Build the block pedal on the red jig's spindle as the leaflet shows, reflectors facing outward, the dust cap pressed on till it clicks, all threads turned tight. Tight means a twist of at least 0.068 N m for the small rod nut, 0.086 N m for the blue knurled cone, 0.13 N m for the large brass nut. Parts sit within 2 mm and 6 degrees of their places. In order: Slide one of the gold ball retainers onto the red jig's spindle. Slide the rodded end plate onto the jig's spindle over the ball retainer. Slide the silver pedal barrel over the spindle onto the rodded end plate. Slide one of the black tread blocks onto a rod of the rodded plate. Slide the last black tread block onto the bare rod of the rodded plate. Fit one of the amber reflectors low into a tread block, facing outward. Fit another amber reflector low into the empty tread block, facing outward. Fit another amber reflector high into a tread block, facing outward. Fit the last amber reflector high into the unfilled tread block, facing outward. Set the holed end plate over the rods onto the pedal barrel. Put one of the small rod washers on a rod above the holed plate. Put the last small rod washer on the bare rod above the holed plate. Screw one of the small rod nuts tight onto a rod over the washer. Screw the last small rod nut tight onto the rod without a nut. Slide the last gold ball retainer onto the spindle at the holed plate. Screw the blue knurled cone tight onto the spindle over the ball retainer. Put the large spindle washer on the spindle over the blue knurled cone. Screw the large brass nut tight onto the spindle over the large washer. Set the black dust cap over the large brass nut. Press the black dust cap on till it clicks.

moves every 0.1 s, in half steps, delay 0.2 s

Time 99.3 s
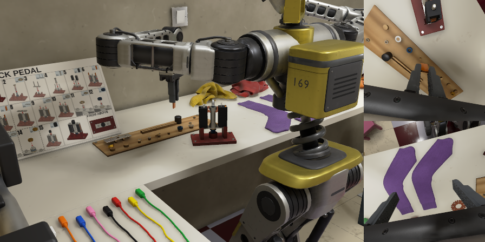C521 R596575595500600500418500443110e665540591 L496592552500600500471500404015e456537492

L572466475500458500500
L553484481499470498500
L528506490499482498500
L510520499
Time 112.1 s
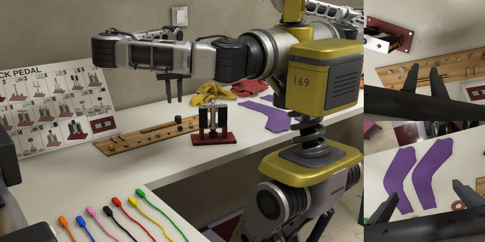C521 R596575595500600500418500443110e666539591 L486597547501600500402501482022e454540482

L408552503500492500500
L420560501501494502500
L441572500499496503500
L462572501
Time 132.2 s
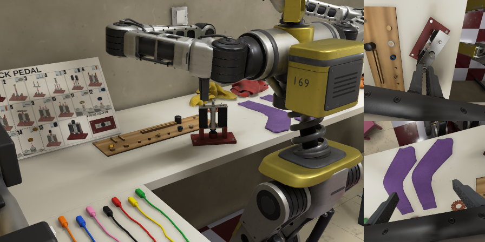C521 R596575595500600500418500443110e665540591 L517594546500600500538500408009e460536502

hold
hold
L500502500500524500500
L500502500500554500500
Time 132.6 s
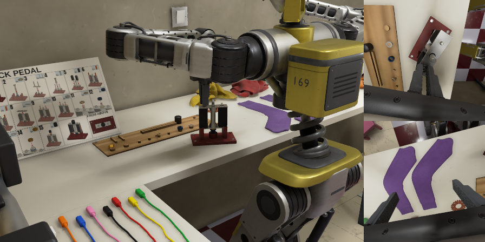C521 R596575595500600500418500443110e665540591 L517597546500600500538500408009e460537502

L500502500500584500500e500498500
L500502500500606500500
L502502499500616500500
L500502500500620500500
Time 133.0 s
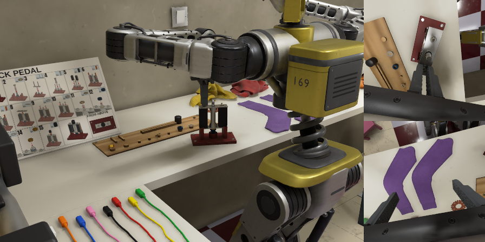C521 R596575595500600500418500443110e665540591 L517597546500600500491500400009e460537502

L500502500499620498500e500502500
L502502499499618498500
L502502499500618500500
L502502499500618500500
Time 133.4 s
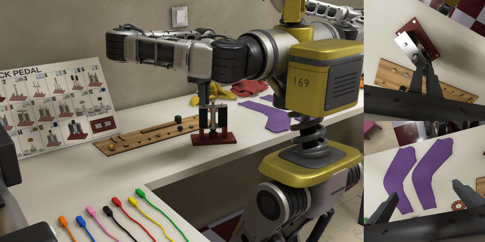C521 R596575595500600500418500443110e666540591 L517597546500600500417500445009e460538502

L500502500500618500500
L500502500499618498500e499502498
L500502500499618498500
L502500499500618500500
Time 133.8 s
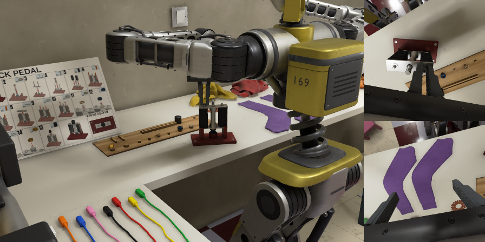C521 R596575595500600500418500443110e666540591 L517597546500600500405500530009e460540502

L502500499500618500500
L500500500500618500500e500500500
L500500500499618498500
L500500500499618498500
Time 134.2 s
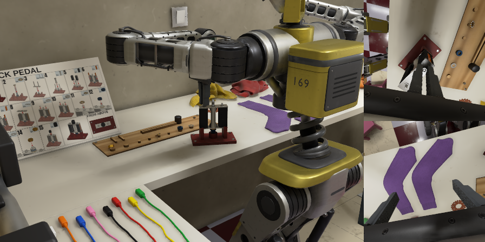C521 R596575595500600500418500443110e665540591 L517597546500600500464500593009e460540502

L500500500500618500500e500500500
L500500500502618499500
L500500500500618500500
L500500500500618500500
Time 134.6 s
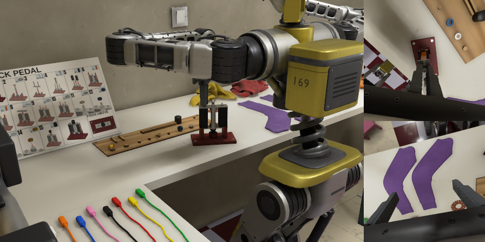C521 R596575595500600500418500443110e665540591 L517597546500600500551500586009e460541502

L500500500500618500500e500498500
L500500500500618500500
L500500500500618500500
L500500500499614498500
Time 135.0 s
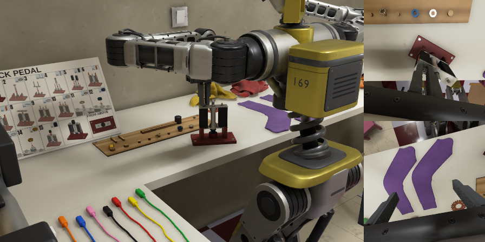C521 R596575595500600500418500443110e665540591 L517597546500600500599500514009e460542502

L500500500499592498500e500502500
L500500500500562500510
L500500500500512500507
L500500500500462500500
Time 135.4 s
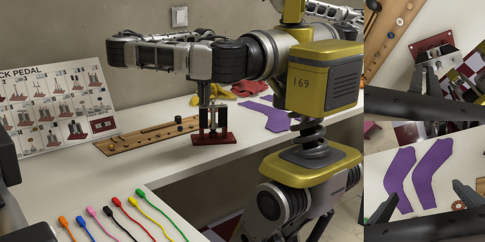C521 R596575595500600500418500443110e666539591 L517597546500600500582500442009e460542502

L500500500500422500500
L500500500500398500500e499490498
L500500500500388500500
L500500500500384500500
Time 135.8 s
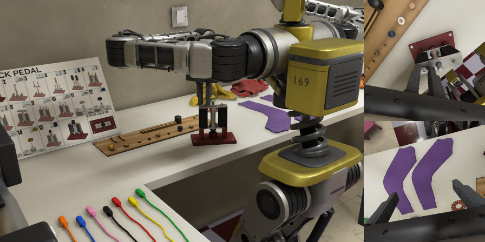C521 R596575595500600500418500443110e666540591 L517597546500600500594500465016e460543502

L500498500500384500500
L500500500500386500500
L500500500500386500500
L500500500500386500500e499490498
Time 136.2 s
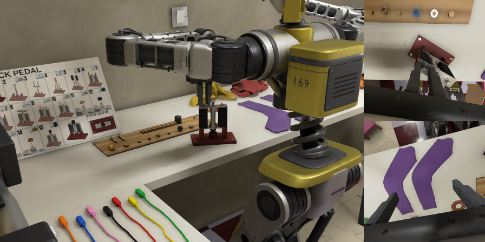C521 R596575595500600500418500443110e665540591 L517597546500600500582500558016e460542502

L500500500498386501500
L500500500498386501500
L500500500500386500500
L500500500500384500500
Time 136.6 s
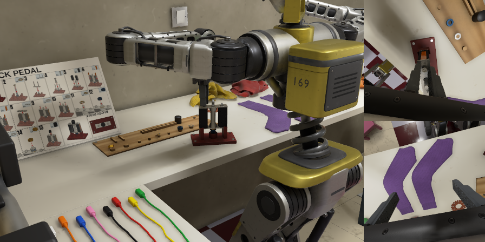C521 R596575595500600500418500443110e665540591 L517597546500600500509500600016e460541502

L500500500500384500500
L500500500498386501500e501494502
L500500500498386501500
L500500500500386500500
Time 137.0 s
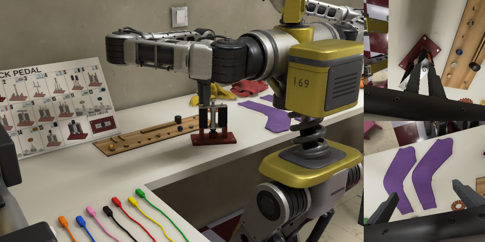C521 R596575595500600500418500443110e665540591 L517597546500600500429500570016e460540502

L500502500500386500500e499494498
L500500500500386500500
L500498500500386500500
L500500500500386500500
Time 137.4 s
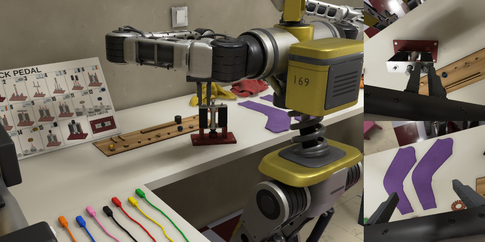C521 R596575595500600500418500442110e666540591 L517597546500600500400500491016e460539502

L500500500500384500500e499492498
L500500500498388501500
L500500500498410501500
L500500500500440500484
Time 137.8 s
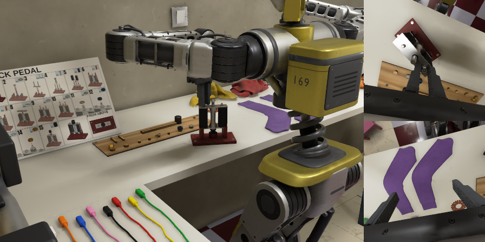C521 R596575595500600500418500443110e666540591 L517597546500600500443500418016e460538502

L500500500500490500500
L500500500500538500500
L500500500500578500500e500498500
L500500500502604499500
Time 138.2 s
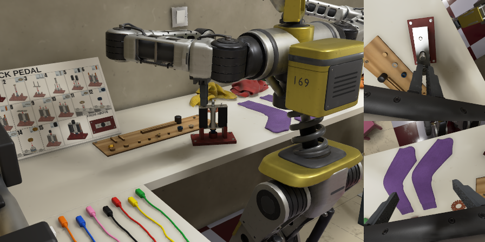C521 R596575595500600500418500443110e666540591 L517597546500600500471500404009e460538502

L500500500500614500500
L500500500500614500500
L500500500500614500500e500500500
L500500500500614500500
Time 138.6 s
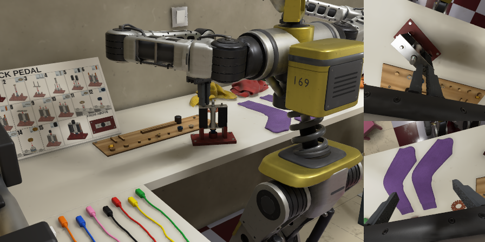C521 R596575595500600500418500443110e666540591 L517597546500600500416500446009e460539502

L500500500500614500500
L500500500500614500500
L500500500499614498500e499498498
L502500499499616498500
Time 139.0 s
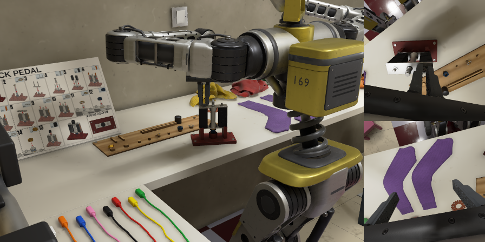C521 R596575595500600500418500443110e666540591 L517597546500600500408500540009e460540502

L502500499500616500500
L500500500500614500500
L500500500500614500500
L500500500502614499500e499500498
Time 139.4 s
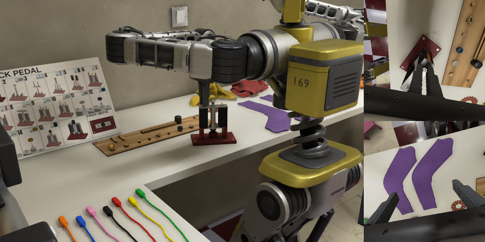C521 R596575595500600500418500443110e665540591 L517597546500600500472500596009e460541502

L500500500502614499500
L500500500500614500500
L500500500500616500500
L500500500500616500500e500502500
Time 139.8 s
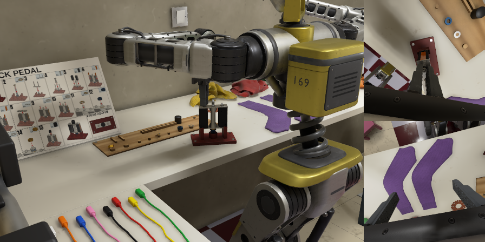C521 R596575595500600500418500443110e666540591 L517597546500600500555500584009e460541502

L500500500500614500500
L500500500500614500500
L500500500499614498500e499498498
L500500500499610498500
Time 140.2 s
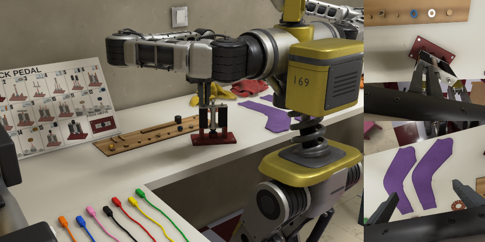C521 R596575595500600500418500443110e666540591 L517597546500600500599500512009e460542502

L500500500500590500500
L500500500500566500500
L500500500500536500500
hold
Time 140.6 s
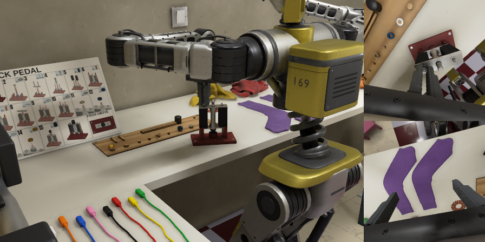C521 R596575595500600500418500443110e665540591 L517597546500600500581500441009e460542502

hold
L500500500500476500510
L500500500500448500507
L500500500500418500500
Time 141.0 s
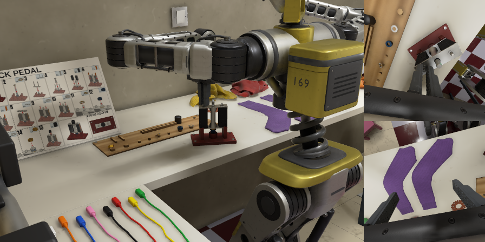C521 R596575595500600500418500443110e665540591 L517597546500600500576500435009e460543502

L500500500500396500500e499490498
L500500500500388500500
L500500500500386500500
L500500500500386500500
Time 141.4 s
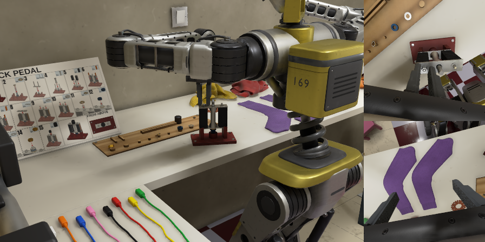C521 R596575595500600500418500442110e665540591 L517597546500600500600500496016e460542502

L500500500500386500500
L500500500500386500500
L500500500498384501500e501494502
L500500500498384501500
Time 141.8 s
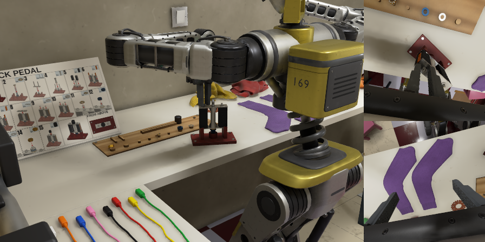C521 R596575595500600500418500443110e665540591 L517597546500600500568499574016e460542502

L500500500501386502500
L499500498500386500500e502492499
L500500500500386500500
L500500500500386500500
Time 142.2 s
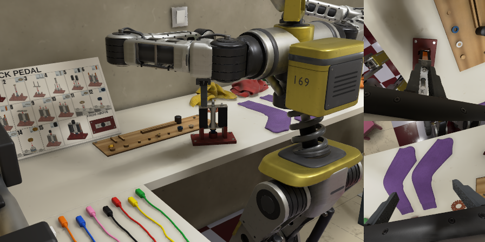C521 R596575595500600500418500442110e666540591 L517597546500600500487500599016e460540502

L500500500500386500500
L500500500500386500500
L500500500500384500500e500494500
L500500500500384500500
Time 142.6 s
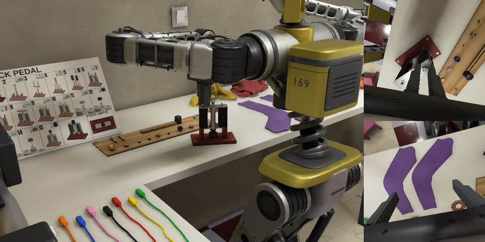C521 R596575595500600500418500443110e665540591 L517597546500600500416500554016e460540502

L500500500500386500500
L500500500499386498500e499496498
L500498500500386500500
L500500500500386500500
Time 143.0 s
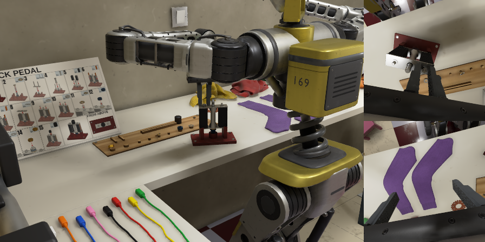C521 R596575595500600500418500443110e666540591 L517597546500600500405500470016e460539502

L500500500500390500500e499494498
L500500500500410500500
L500500500500438500484
L500500500500488500500
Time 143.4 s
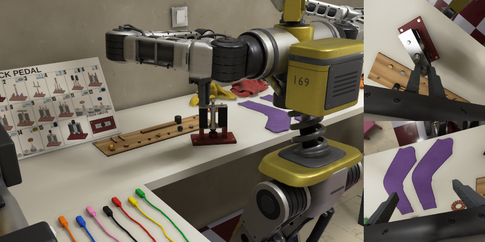C521 R596575595500600500418500443110e666540591 L517597546500600500458500409016e460538502

L500500500500538500500
L500500500500580500500
L500500500500604500500e500500500
L500500500500612500500
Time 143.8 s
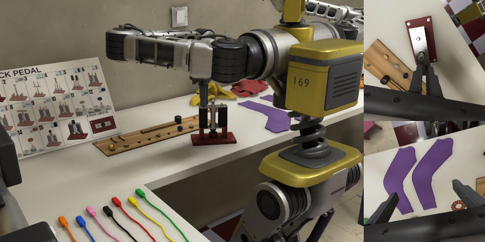C521 R596575595500600500418500443110e666540591 L517597546500600500455500411009e460539502

L500500500500614500500
L500500500500614500500
L500500500500614500500e500502500
L500500500500616500500
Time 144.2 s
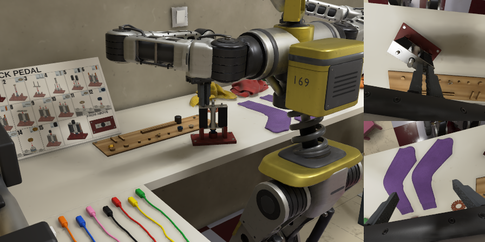C521 R596575595500600500418500443110e666540591 L517597546500600500403500476009e460540502

L500500500500616500500
L500500500500614500500
L500500500500614500500e500500500
L500500500500614500500
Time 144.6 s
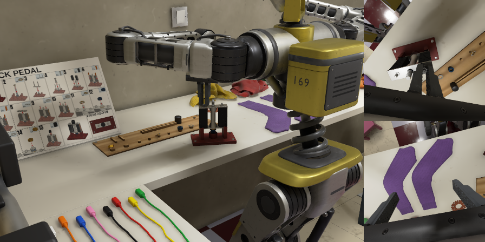C521 R596575595500600500418500443110e666540591 L517597546500600500419500559009e460541502

L500500500500614500500
L500500500500614500500
L500500500500616500500e500500500
L500500500500616500500
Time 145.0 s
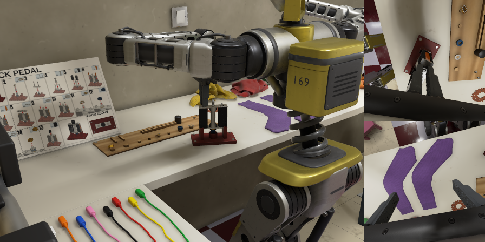C521 R596575595500600500418500443110e666540591 L517597546500600500493500600009e460541502

L500500500500614500500
L500500500500614500500
L500500500500614500500e500500500
L500500500500614500500
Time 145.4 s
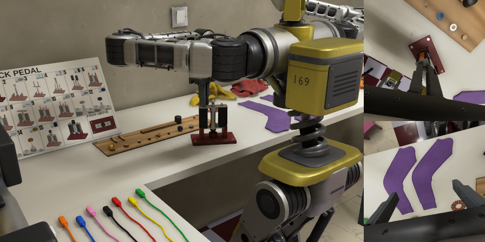C521 R596575595500600500418500443110e666539591 L517597546500600500572500570009e460542502

L500500500500614500500
L500500500500616500500
L500500500500612500500e500500500
L500500500500590500500
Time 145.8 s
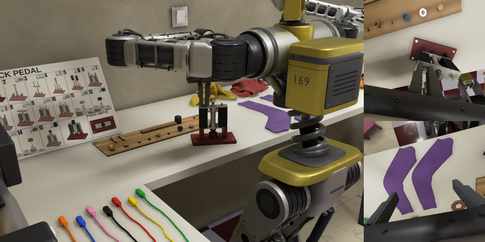C521 R596575595500600500418500443110e666539591 L517597546500600500600500490009e460543502

L500500500500564500500
L500500500500536500500
hold
hold
